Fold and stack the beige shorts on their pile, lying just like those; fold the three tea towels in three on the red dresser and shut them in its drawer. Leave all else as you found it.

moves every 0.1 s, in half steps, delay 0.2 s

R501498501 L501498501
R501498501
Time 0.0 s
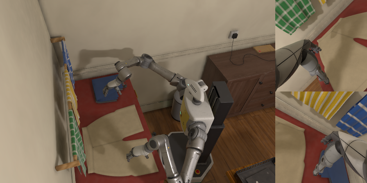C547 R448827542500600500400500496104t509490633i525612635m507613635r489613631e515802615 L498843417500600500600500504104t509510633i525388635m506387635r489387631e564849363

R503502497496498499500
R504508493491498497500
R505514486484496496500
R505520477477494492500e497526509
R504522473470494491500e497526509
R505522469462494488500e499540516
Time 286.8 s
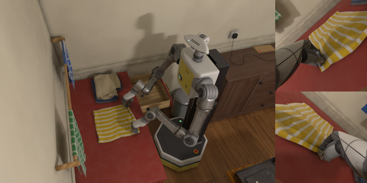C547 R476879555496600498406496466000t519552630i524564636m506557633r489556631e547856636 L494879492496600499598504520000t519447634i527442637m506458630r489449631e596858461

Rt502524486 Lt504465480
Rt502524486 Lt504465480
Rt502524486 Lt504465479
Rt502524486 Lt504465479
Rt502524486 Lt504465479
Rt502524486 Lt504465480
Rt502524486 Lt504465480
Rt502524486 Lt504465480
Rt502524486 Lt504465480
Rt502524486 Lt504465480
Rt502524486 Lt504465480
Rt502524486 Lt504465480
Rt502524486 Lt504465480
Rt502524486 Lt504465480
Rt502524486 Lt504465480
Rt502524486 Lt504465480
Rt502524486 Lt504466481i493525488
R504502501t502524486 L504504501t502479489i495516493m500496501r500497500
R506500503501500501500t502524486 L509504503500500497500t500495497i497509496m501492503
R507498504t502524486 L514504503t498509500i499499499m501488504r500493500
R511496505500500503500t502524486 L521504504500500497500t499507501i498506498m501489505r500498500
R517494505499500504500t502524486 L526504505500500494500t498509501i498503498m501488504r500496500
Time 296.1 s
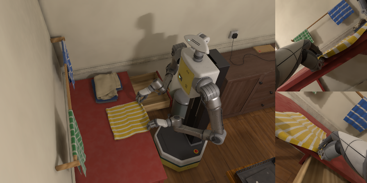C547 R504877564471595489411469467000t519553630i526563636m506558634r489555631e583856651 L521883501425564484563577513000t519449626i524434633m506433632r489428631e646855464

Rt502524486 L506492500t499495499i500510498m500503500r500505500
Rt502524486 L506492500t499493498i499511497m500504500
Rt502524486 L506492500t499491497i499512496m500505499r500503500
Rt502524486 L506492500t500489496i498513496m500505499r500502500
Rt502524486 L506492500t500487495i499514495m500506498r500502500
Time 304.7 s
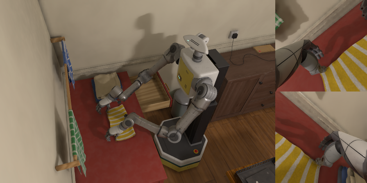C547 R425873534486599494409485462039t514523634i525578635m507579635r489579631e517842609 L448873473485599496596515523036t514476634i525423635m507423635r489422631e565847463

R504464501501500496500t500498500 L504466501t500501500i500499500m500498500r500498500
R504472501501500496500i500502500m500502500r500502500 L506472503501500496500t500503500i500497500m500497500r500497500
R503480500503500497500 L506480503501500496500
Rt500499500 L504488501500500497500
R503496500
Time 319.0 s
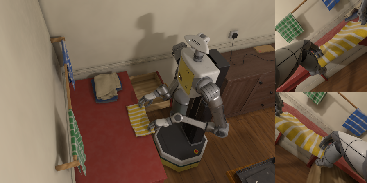C547 R512883555459589483417455466047t514520634i525582636m506583636r489582631e605858642 L528882497455589492587546515047t514480635i525418636m507416636r489418631e656855479

Lm500504500
hold
Rm500495499 Lm500505499
hold
hold
Rm500495500
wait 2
R501504501497502509500m500495499e511496503 L501506499499500513500t500501500i500499500r500499500e517494519
R500506503493502516500t500501500i500498500m500497499r500498500 L501508499498498523500t500499500i500501500m500505499r500501500
R500508503491500521500t500503500r500496500 L503508500496500527500r500501500
R499508501491500524500t500509499i500495499m500498499r500493500 L500504500495500528500t500499500i500501500e528492574
R499508499491500524500t500502500i500497500m500498500r500498500 L500512503496500524500t500497500i500502500m500501501r500502500
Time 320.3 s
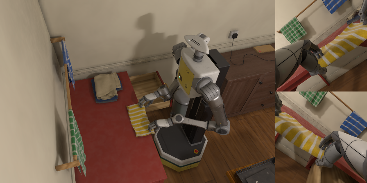C547 R511883555451585481421448469044t514520634i525581635m507580635r489582631e608857642 L528883497445583490582556515044t514480634i525419635m507421635r489418631e660855484

R498510496491498524500i500499500m500501501r500499500 L499516504498502523500t500495499r500506500
R497510494489498523500t500507499i500495499m500498500r500497500 L494512500496502524500t500499500i500501500m500499501r500501500
R496508496491498521500t500501500i500498500m500499500r500497500 L493508496496502524500t500497500i500503500r500503500
R493504499492498520500t500503500i500496500m500495500r500495500 L491504497498502523500t501496500i500505500r500504500
R494500500490498519500t500501501 L493500502498502520500i500505500
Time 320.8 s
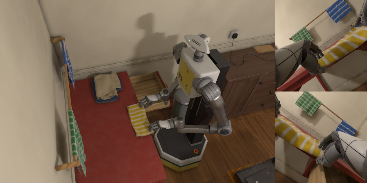C547 R510884555434570474435429474034t515527633i525576635m507578635r489576632e612855642 L527884497428567486566574512039t514476634i525421635m507422635r489422631e661853482

R494506503495500514500i500496501m500496501r500495500 L496498502498502517500t501495500i500505500r500505500
R499504507501500496500t500503500i500496500m500495500r500496500 L499500507501500493500i500505500r500505500
Rt501504500i500495500m500495500 Lt501497500i500505500
R500504508503500497500m500496500 L500498506t500493498i500506499m500504499
Rt500502500i500499500m500499500 L497500503499500499500t502482494i499512496m500508498r500503500
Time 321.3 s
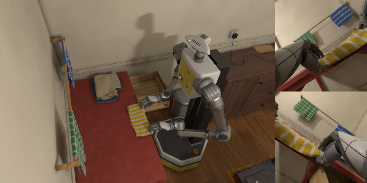C547 R510882553429564471441423477026t515529634i525571636m507572635r489570632e604855647 L526884496422561486560579512031t515470634i525426636m507422636r489427632e656853471

Rt501513497i499492498m500496499r500496500 Lt503472490i498518494m500511497
R496496502500500500500t503526491i498485495m500492497r500494500 L499502501t502477491
R494490500t503532487i498481493m499489496 Lt500486494i498514495m500506498r500503500
R493484499t502524489i498485494m499491497r500496500 Lt500489496i499511497m499505499r500504500
R494486500t502521490m499493497r500497500 Lt500489495m499505499
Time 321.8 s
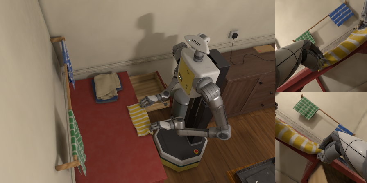C547 R509882554429565471440424476003t518544631i524562633m507565634r489565632e605856647 L527884497422562486561579511002t519451628i524436633m507430633r489430632e658853472

Rt502522490i498485495m500492498r500497500 Lt500488495i499513496m500504499r500504500
Rt502522489i499484494m500492497 Lt500487494i498514495m500504499r500505499
Rt502523489i499483494m500491497r500497500 Lt500486494m500504500r500506498
Rt502524489r500497500 Lt501485493i498515494r500505498
Rt501519492i498486495m500492497 Lt500487495i499513496
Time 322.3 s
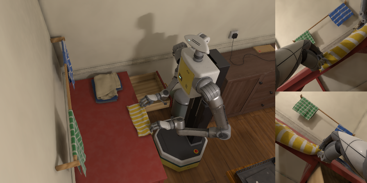C547 R509880554429565471440424476001t518545631i524561634m506563634r489561632e606856646 L527884497423562486561579511000t519451629i524437634m506435632r489436631e658853473

Rt500512496i498490497m500494498r500498499 Lt499495498i499510497m500501500r500500501
Rt500507498i498493498m500495499r500498499 Lt499499501i500507499m500499501r500498501
Rt500504499i499495498m500496499 Lt498502502i500505499
Rt499502500i500496499m500497499r500498500 Lt498504502i500503499m500498501r500499500
Rt499500500i500498499 Lt499504501
Rt499499501i500499500m500498500 Lt499504501i500501500r500499501
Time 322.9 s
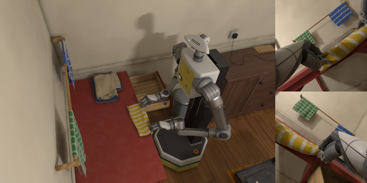C547 R508880554429565471440424476002t517543632i524560635m506562635r489557631e606856646 L526884497423562486561579511000t518454632i525439635m506436633r489437631e658853472

Rm500499500 Li500500501m500498502
Rt499499500 Lt499503501i500499501
hold
Rr500499500
Lt500501501
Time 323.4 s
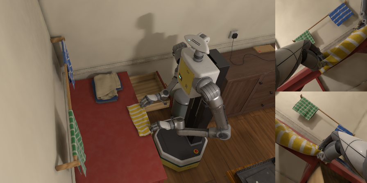C547 R508880554429565471440424476004t517540634i525560635m506561635r489556631e606856646 L527884497423562486561579511005t517459633i524439635m506436634r489437631e658853472

hold
Lt500501500
hold
R500498500t500506499i500497499m500498499 Lt500494498i500503499m500500501r500501500
R500496500501500499500t502518494i498490497m500494498 L499498499500500497500t502481493i499510496m500503499r500502499
R500496500501500496500t503530487i497484493m499491496 L497492500500500494500t503469486i498517493m500507497r500504499
R500494500503500491500t504535482i496480491m499489495 L497488500501500493500t504468483i497518491m500508496r500504498
R499492499504500490500t504535482 L497486500503500489500t503470483r500503499
R497488497505500489500t504535481m500488494r500499500 L499482501503502486500t503470484r500502499
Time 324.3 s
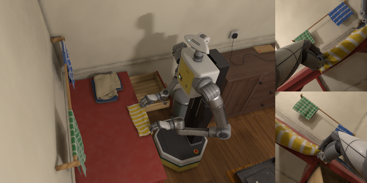C547 R508880554430566472439425476002t517541633i524558635m507560635r489555631e607856645 L526884497424563486562577511000t518454632i525441634m506439633r489439630e658853474

R496488502505500486500t504535482m500487494 L497478500504502484500t503471484i494518492m500506498r500501500
R493488502507502484500t504536482r500498500 L496478496504500484500t503471484e511504607
R492492500507502484500t505536482m499486494 L493480496502498483500t503471484i493519492m500507498e494506558
R490494496507500484500t505536481i493481491e480510492 L486486497502498480500t503471484r500501500e475512474
R489496495508500483500t505536481m499485493r500499500e465512502 L480494498504500479500t503471484
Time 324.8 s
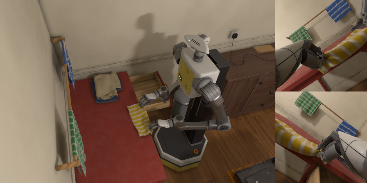C547 R507877554439575475430434472001t517542633i528556635m507561636r489554631e617856634 L526879496433573489572568513000t519451631i529443634m506441633r489443629e662854494

R487498493508500483500t505536481i494480490 L479496496502500477500t503470484i493520491m499507497
R487498496507500484500t505536481i497477489 L477494495501500479500t503470484r500501500
R486498497507500484500t505536481 L479496496502500480500t503470483
R487498496507500484500t505536481 L479496496501498482500t503470483i494523489m500508497
R487496496507500484500t505536481r500499500 L479498493501500482500t503470483i495524489r500501500
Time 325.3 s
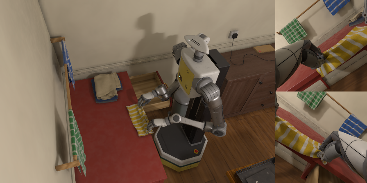C547 R505877553451585480421447468000t517543633i523559636m508559635r489553631e607859635 L521878495447585492583553515000t519450632i526440636m506442633r489444629e652858480

R487496496507500484500t505536481 L476498493502500483500t503470483
R486496495507500484500t505537481 L474498492501500484500t504470483
R484498496505502486500t505537481 L473496493501500484500t504469482m500508496r500501500
R484498496507502487500t505537481 L474496495503500486500t504469482i496525488
R487496496505500489500t505537481 L477498495501500487500t504469482
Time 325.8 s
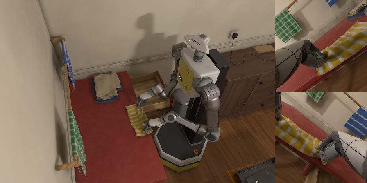C547 R502877551464592485415461465000t517542633i527558635m508560636r489552632e595862633 L515878493461592494591539516000t519450632i525440636m506442634r489445629e638860472

R491496497504498490500t505537481m498486494 L482496496501500490500t504469482r500501500
R493496499503500491500t505537481 L486496497501500493500t504469482
R494498500t505537480 L491496497500500494500t504469482
R497498500501500499500t505537480m499486493 L494498497t504469482r500501500
Rt505537481 Lt504469482
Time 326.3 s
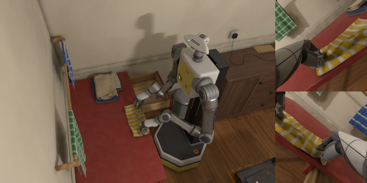C547 R498877551474596489411471464000t517542634i527558635m507559636r489552632e586864630 L510878492472596496594529516000t519450632i525440636m506443634r489446629e627862469

Rt505537481 L501498501500498500500t504469482
Rt505537480 Lt504469482r500501500
Rt505537480 L501498501500500500500t504469482
Rt505537480 Lt504469482
Rt505537480 Lt504469482r500501500
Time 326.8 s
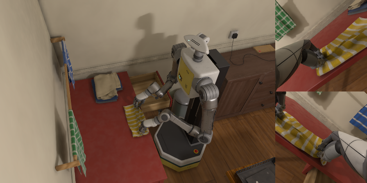C547 R498877551474596490411472464000t517542634i527558635m507559636r489552631e585864629 L509878492473596495595527517000t519450632i525440636m506442634r489447629e625862469

Rt505537480 Lt504469482
Rt505537480 Lt504469482
R503498503t505537480 Lt504469482r500501500
Rt505537480 Lt504469482
Rt505537480 Lt504469482
Rt505537480 Lt504469482r500501500
Rt505537480 Lt504469482
Rt505537480 Lt504469482
R500500500501500496500t505537480 L500500500501500496500t504469482r500501500
R500500500504500490500t505537480 L500500500503500491500t504469482
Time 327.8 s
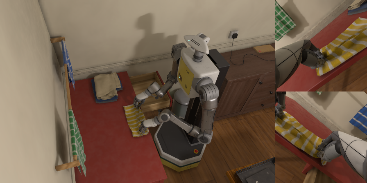C547 R498877551474596490411472464000t517542634i527558635m507559636r489552631e585864630 L509878492473596495595527516000t519450632i525440636m506442634r489450629e625862468

R500500500505500486500t505537480 L497500500503500486500t504469482r500501500e469498487
R499502499508500483500t505537480 L497502500502500480500t504469482
R499502499508500483500t505537480 L497502500502500480500t504470482
R500500500505500486500t505537480 L500502500501500484500t504470483r500499500
R501502501504500487500t504531485i494482492m499489494r500501500 L497504497503500486500t502476487i497521490m500506497r500497501
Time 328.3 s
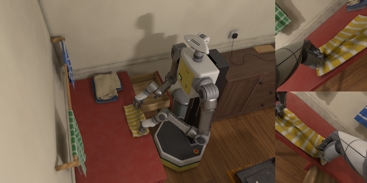C547 R498878551485599494408484463000t517542634i527558635m507559636r489552631e580864627 L509878492485599498597515517000t519450632i525439636m506442634r489451629e619861466

R503504503504500487500t502517494i496491496m500494497r500504500 L493506496502500483500t500492497i498512496m501502500r500493501
R503506503504500490500t500499499i500502499m500503499r500511501 L490506496501500487500t498509502i501500499m501495502r500491501
R503502503t500498501i504500499m500503501r500507500 Li503501499m501496502r500492501
R503502503t499494501i502503499m500506501r500508500 L497506500t498513502i502499498m501492502r500491501
R504502504t499494501r500503499 L499506501t498509502i502499500m501496502r500496501
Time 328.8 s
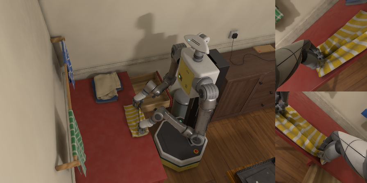C547 R499879551495600498407495463001t517543633i524561635m507559634r489558632e575865623 L508879491497600500599504517000t518453633i524439636m506442634r489443630e610861465

Rt498491501i501506500m500509501r500506500 L499506501t498513502i502495500m501492502r500495500
R504500501t499495500i500501500m500506501r500502500 L499504501r500498500
R504500501t499495500i500503501m500509501r500504500 L497506500t497516501i501492500m500489501r500495500
R503500503t500500499r500502500 L497506500t498513501i500495500m500492501r500498500
R503500503t500497500i500505500m500508500r500505500 L499506501t497516501i500493500m500489501r500496500
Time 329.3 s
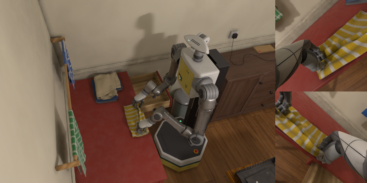C547 R499879552496600498407495463016t516534635i525565635m506566635r489565631e576865623 L506879491497600499599503517009t517461634i526436635m507436635r489436631e609861465

R504500501t500499500i499503500m500505501r500502500 L499504501t497515501i499493500m499491501r500496500
R504500501t499496500i499507500m500506500r500505500 Lt497518501i499490500m499488501r500493500
Rt500498500r500502500 L499506499t497516501i499496500m499490500
Rt499495500i500508500m500506500r500505500 L499506499t497517501i500497501m500489500r500493500
R501500501t499494500i500509499m500507500r500506500 Lt497516501i500499501m500491500r500494500
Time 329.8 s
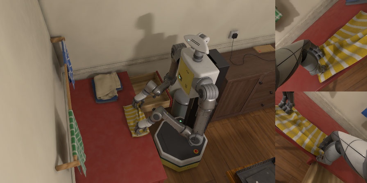C547 R500879552495600498407495463026t515531634i524571635m506575635r489571631e577865624 L505879492497600500599503517034t515473633i525424635m506424635r489428631e608861466

Rt499495500i500508499m500503500 L503506500t498511500m500492500r500496500
Lt500496500i500502499m500501500r500502500
Ri500498501m500499501 Lt501484498i499506499m500506500
Ri500496501m500498500 Lt502473494i499512497m500510499
Lt503466490i498516496m500512498
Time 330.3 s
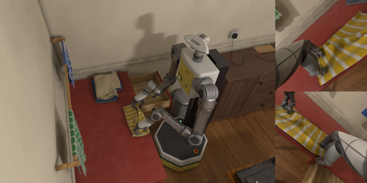C547 R500879552496600498407495463040t514525634i524581634m506580635r489577631e577865624 L505879492497600499599503517042t514478633i525425635m506416634r489424631e607861466

Rt500499500r500501500 Lt501478492i499511496r500502500
R503494500m500499500 L503496500t499494498i500502499m500504500r500500501
R504486501i501500500 L501488499t496512504i501493502m500498501r500497500
R504478501e489500500 L500480500t495524507i501487503m501494502r500495500
R503474503 L500474500t495525506i501487503m501494502r500495500
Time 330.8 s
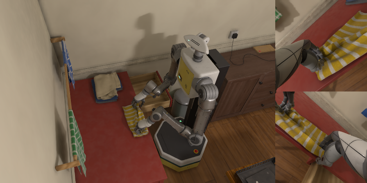C547 R500878552496600498407495463038t514524634i524577635m506578635r489578631e577865624 L505879492497600499599503517003t519451627i524435632m506428633r489426632e607861466

R501474501 L501474501r500497500
R500478500 L501478501
R501486501 L501486501i500499500
hold
hold
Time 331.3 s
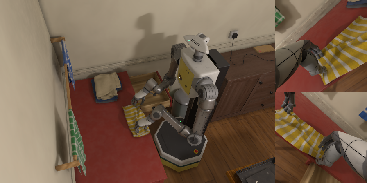C547 R500873552495600498407495463038t514524634i525578636m506578635r489578631e574865623 L505873491497600499599503517039t514477634i525422635m507422635r489421631e605861465

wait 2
L496498499500498500500t500501500i500499500m500499500r500499500
L489496495i500498500m500498500r500498500
L481494490501496499500t499503500i500497500m500497500r500497500
L479496488500494497500t500501500i500499500m500499500r500499500
L480496489500494497500t499504500i500496500m500496500r500496500
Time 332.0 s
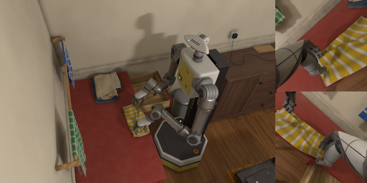C547 R500872552496600498407495463038t514524634i525578636m506578635r489578631e574865623 L503872491497600500598503518042t514478634i525420635m507420635r489420631e603861465

L483498492501494496500t500501500i500499500m500499500r500499500
L490510496t499505500i500496500m500496500r500496500
L494522497500498500500t499505500i500495500m500496500r500496500
L499528499
L501524501
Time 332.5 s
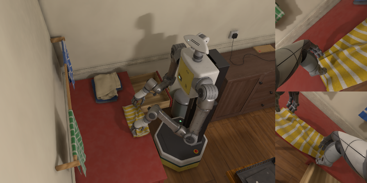C547 R500872552496600498407495463038t514524634i525578636m506578635r489578631e574865623 L498874488500600501597499522050t513482634i525416635m507416635r489416631e597860466

L501518501r500499500
L503510500t500501500m499499500r500499500
L504504501t500502500i500498500m499496500r500497500
L507502501t500501500i500499500m499497500r500498500
L509502503t499505500i500495500m500494500r500496500
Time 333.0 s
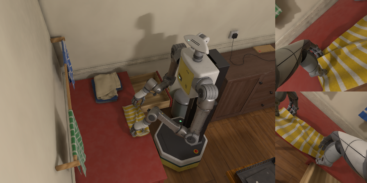C547 R500872552496600498407495463038t514524634i525578636m506578635r489578631e574865623 L498879488500600500597500523057t513486634i525413635m507413635r489412631e600861467

L509502503t499504500i500498500m500497500r500499500
L507502501t499508500i500495500m500494501r500496500
L507502501t499505500i500498500m500496501r500499500e504498493
L510502501t499509500i500495500m500493501r500496500
L510502501t499506500i500497500r500498500
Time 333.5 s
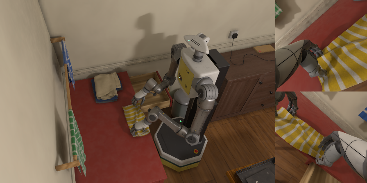C547 R500872552496600498407495463038t514524634i525578636m506578635r489578631e574865623 L499879489500600500597500523066t512489634i525408635m506408635r489408631e601861467

L507502501t499508499i500496500m500492500r500495500
L507502501t499507499i500498500
L507502501t499509499i500496500m500490500r500494500
L508502500i500498500r500497500
L508502500t499507499i500495500m500489500r500494500
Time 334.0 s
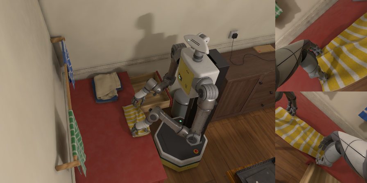C547 R500872552496600498407495463038t514524634i525578636m506578635r489578631e574865623 L501879489500600500597500523081t511499633i525402635m506401635r489403631e602861466

L507502501r500497500
L507502501t499507499i500493499m500490499r500494500
L507502501t499504500i500495500m500493500r500497500
L507502501t499505500i500493500m500491500r500494500
L509500503t500502500i500496500m500495500r500497500
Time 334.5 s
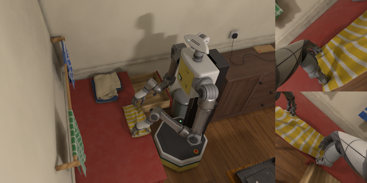C547 R500872552496600498407495463038t514524634i525578636m506578635r489578631e574865623 L503879489499600500597500523100t509508632i525394635m507391635r488395632e604861466

Lt500503499i500494499m500493499r500495500
L504502501t500502499r500496500
L504500501m500496500
Lm500498500
Lt500499500i500501501m500500501
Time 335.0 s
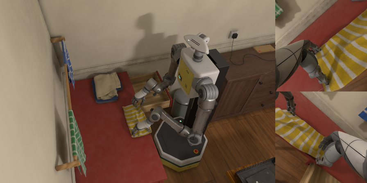C547 R500872552496600498407495463038t514524634i525578636m506578635r489578631e574865623 L504879489500600500597500523104t509512632i525386634m507384634r488388632e605861467

Lt500497501i500503501m500502500
Lm500503501
Lm500504500
Lt500498501m500504501
Lm500504501
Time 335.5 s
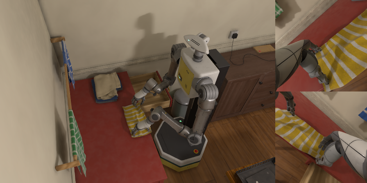C547 R500872552496600498407495463038t514524634i525578636m506578635r489578631e574865623 L504879489500600500597500523104t509511632i525389635m507384635r488388632e605861467

Lt500498501m500504501
R497498497e486500503
R490500496501500499500e472498506 L501498501m500504500
R483502495501500496500e465496499 L501492501t500498500i500498499
R477502492503500494500e456494500 L501488501m500503500
R480504492501500496500e460494501 L503482500t500501500m500499500
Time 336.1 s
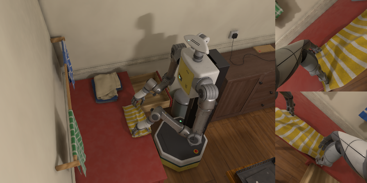C547 R499873552496600498407496463038t514524634i525578636m506578635r489578631e571864623 L504879489500600500597500523104t509509633i525390636m507388635r488388632e605861467

R487510496501500496500e477496500 L503478500499500501500t500501500i500498499m499500500r500501500
R493516499 L509476503499502504500m500499500
R494522500 L516476507499502504500t500498501i500496499m500501500r500500499
R499522501 L521484509499502504500r500502500
R501518501t500499500i500501500m500501500r500501500 L524492509499502504500t500492501i500498499m500502500r500503500
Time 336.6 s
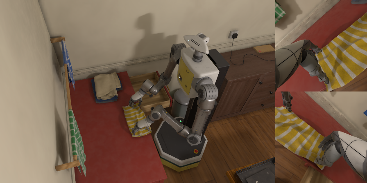C547 R495875550500600500407500463038t514524634i525578636m506578635r489578631e564863623 L505874490499600500598501522101t509509633i524394637m506390635r488389632e604861466

R504508501t499497500i500502500m500502500r500503500 L527498509500504506500t500499500i500499500m500502500r500502500
R506504503i500501500m500501500r500501500 L529502511500504506500t500499500i500503500m500503500r500502500
R506504503t499493500i499504500m500504500r500504500 L529504511499502504500t500496501i500503501m500503500r500502500
R506502503t499495500i499501500m500501500r500501500 L529504511499502504500t500501500i501500500m500501500r500501500
R507502504t499492500i500504500m500504500r500504500 L527506509499502504500t500499499i501501499m500501500r500502500
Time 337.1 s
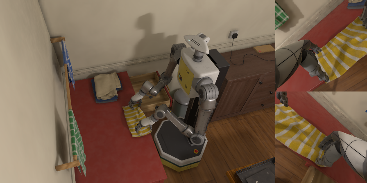C547 R495879550500600500407500463040t514524634i525579636m506579635r489580631e566863624 L511872492494600499598506519097t509505634i524391636m506392635r488391631e612862467

R507502504i500502500m500502500r500501500 L523508508499502507500t499496500i500502500m500502500r500503500
R509500503503500494500t499493500i500506500m500505500r500504500 L519514507499502507500t500503499i500499499m500501500r500501500
R509498503504500487500t500498500i500504499r500501500 L517520505t500501500i500501500m500503500r500502500
R510496504505500486500t500498500i500506499m500506500r500505500 L511522503499500504500t499500500i500501500m500501500
R513496504507500487500t500501500i500504500m500505500r500503500 L506522503500500506500t500487501i500506501m500504500r500502500
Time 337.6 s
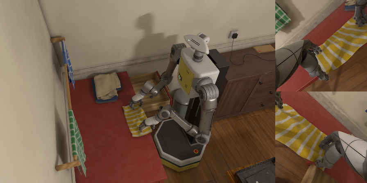C547 R496879551501600500407501463053t513515634i525584635m506584635r489583631e566864624 L517875494488599498598512518091t510501635i525394636m506395635r488395631e621862467

R517496505t500497500i500507500m500507500r500506500 L503518503t500500499i500501500m500501500
R519498507t500499500i500503500m500504500r500502500 L503514500500500503500t499502500r500502500e508498494
R520500505499500501500t499496500i500505500m500506500r500505500 L501510501t499491500i500507500m500505500r500505500
R520502505499500504500t500498500i500502500m500503500r500502500 L500506500499500501500t500500499i500501499m501500500r501500500
R519504507496500510500t499495500i500505500m500505500r500505500 L504504501499500504500t500495500i500502500m500502500r500501500
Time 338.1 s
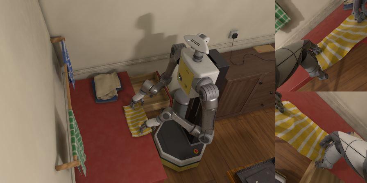C547 R500878552509599504408510463065t512512634i525594635m506593635r489590631e565864622 L518880494485599498597515518088t510500634i525396636m506397635r488396631e627861468

R517508508493500516500t500497500i500502501m500502501r500502500 L509506503499500507500t499506499i500498500m500500501r500498500
R516510507491500521500t499495500i500504500m500504501r500505500 L513506504500500506500i500499500
R513512504489500526500t500497500i500499500m500501501r500503500 L516504504500500503500t500502499m500502500r500501500
R510514504489500526500t499495500i500501500m500504500r500506500 L513504504500500503500t500497500i500502500m500502500r500503500
R506514503488500527500 L509504503499500504500t500501500i500501500m500500499r500501500
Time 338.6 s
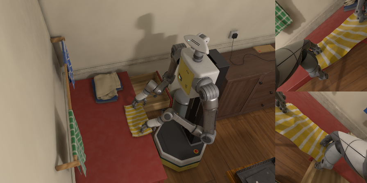C547 R504879553497600499407497463076t512508634i525599635m506600635r489594632e575864629 L519881495481598497596520517086t511499634i525398636m506395636r489398631e631861468

R504510501487500531500m500502500e554488536 L504502501497500514500t500499500i500502500m500503500r500501500
R503504503487500534500t500501500i500498500m500501500r500499500 L503500500495500528500t500496500i500503500m500502500r500502500
R501498501485500536500t500501500i500498500m500496500 L504498501494500535500t501483500i499509501m500505501r500503500
R501496501485500536500t500502500i500498500m500495500r500498500 L504496501495500537500t500499500i500502500m500502500r500502500
R500498500487500531500t500503500i500497500m500495500r500497500 L501498501495500534500t500501500i500503500m500505500r500503500e550492543
